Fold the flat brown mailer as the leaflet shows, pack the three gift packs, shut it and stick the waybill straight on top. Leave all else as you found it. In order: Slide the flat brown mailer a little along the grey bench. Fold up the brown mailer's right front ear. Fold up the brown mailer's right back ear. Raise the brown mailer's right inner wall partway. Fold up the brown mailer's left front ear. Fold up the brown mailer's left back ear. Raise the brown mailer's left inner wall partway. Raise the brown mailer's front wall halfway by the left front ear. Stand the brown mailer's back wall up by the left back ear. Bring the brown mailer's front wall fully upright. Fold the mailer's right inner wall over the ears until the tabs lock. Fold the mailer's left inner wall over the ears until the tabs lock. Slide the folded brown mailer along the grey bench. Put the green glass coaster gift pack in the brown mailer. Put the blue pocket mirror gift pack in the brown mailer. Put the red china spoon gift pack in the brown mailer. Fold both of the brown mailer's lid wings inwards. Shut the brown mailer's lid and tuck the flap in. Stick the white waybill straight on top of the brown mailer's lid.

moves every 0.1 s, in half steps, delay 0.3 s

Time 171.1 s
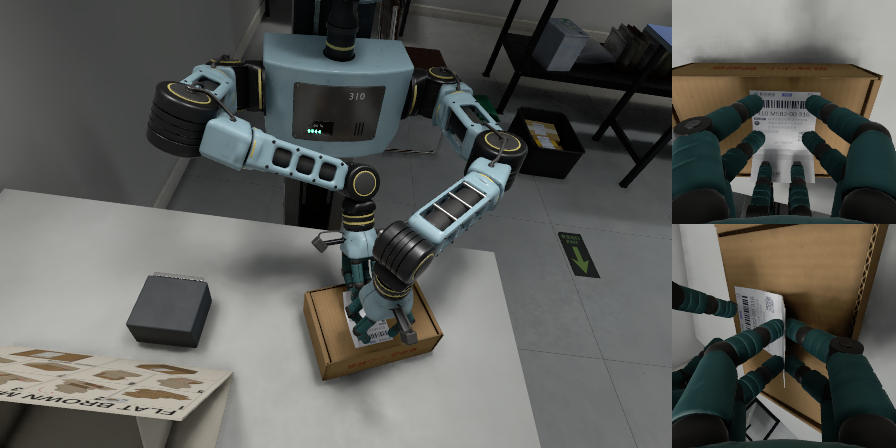C549 R530665350516582445476557578000t519494631i519506631m481505630r481493630e450592378 L534663333501600498405500470034t518525631i519475631m481475631r481525631e586609391

hold
hold
hold
R499500502
Lr500501500
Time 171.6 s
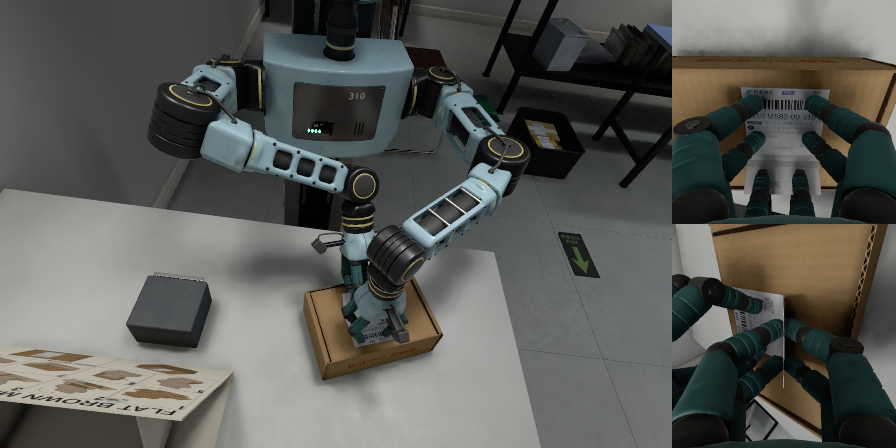C549 R530665350516582445476557578000t519494631i519506632m481505631r481493630e450592378 L534667334500600498405500470034t518525631i519475631m481475631r481525631e587610391

hold
hold
R500500500
Lt500501500
hold
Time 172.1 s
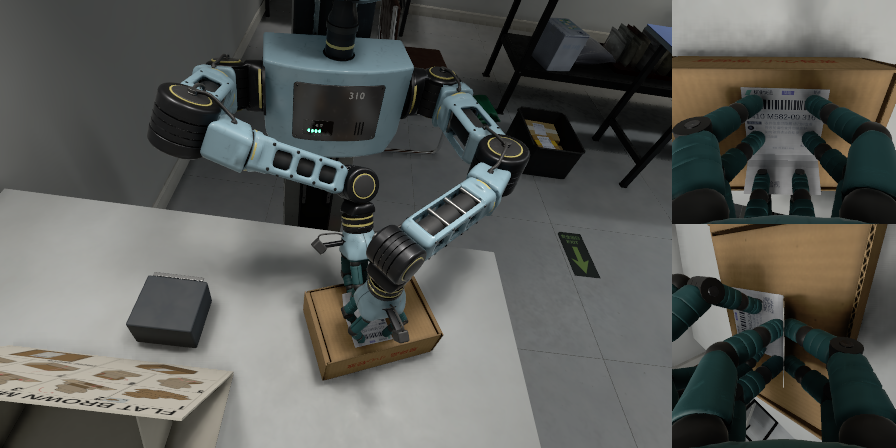C549 R530665350516582445476557578000t519494631i519506631m481505630r481493630e450592378 L534668334500600497405500470034t519525631i519475631m481475631r481525631e587610391

Rt500508496i500486492
Ri500485492m500490495 Lr500501501
R499498502t500503498i500493496m500495497r500504498 Li500499501
R499494502t500498500i500502500m500501500r500499500 L499516502
R498494504t500496500i500504500m500503500r500496500
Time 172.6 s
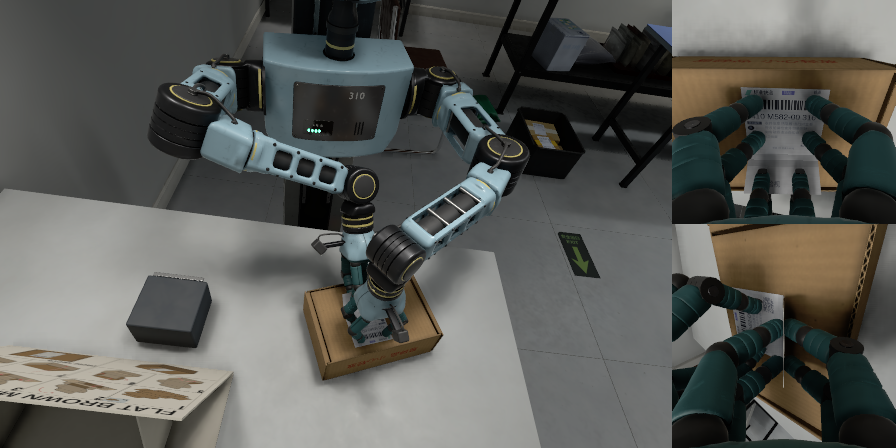C549 R530666350516582445476557578000t519494631i519506631m481505630r481493630e450593378 L534668334501600497405500470034t519525631i519475631m481475631r481525631e586610391

R498494504t500494500i500506500m500505500r500495500
R498494504t500491500i500511499m500509500r500490500
R498494504m500508500r500492500 Lt500501501
R499492506i500506498r500496500 Lm500499501
R497490510i500503498
